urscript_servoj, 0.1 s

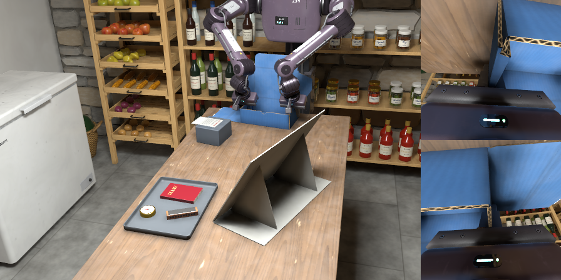R joints 87 13 -126 72 -71 37 -33, 395 -116 865, -56 1 -83, -2 -100 0, 2. L joints 88 12 -125 72 -73 35 -35, 401 107 873, -53 2 -85, -3 -100 -1, 9. Torso joints 805. Base. Camera 2255 529 1694, -81 -37 -45, -39 92 -6
servoj([1.5152, 0.2325, -2.2039, 1.2605, -1.2449, 0.6472, -0.5804]) # right
rq_move(249) # right
servoj([1.5276, 0.2036, -2.1770, 1.2614, -1.2810, 0.6086, -0.6029]) # left
rq_move(234) # left
set_torso([0.805])
set_base([0.000, 0.000, 0.0000])

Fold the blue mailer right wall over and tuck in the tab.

servoj([1.5119, 0.2323, -2.2050, 1.2593, -1.2433, 0.6486, -0.5821]) # right
rq_move(255) # right
servoj([1.5162, 0.2023, -2.1772, 1.2446, -1.2731, 0.6121, -0.6005]) # left
rq_move(255) # left
